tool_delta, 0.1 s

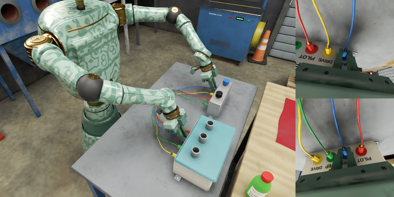R 145 702 526, 42 87 -27, 55 0 84, 13. L 366 701 868, 41 87 -27, 54 0 84, 13. Base. Camera 747, -1 67 75, 100 2 0

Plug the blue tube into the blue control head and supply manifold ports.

R487501508500498500487 L487500508500499500487 B500500500
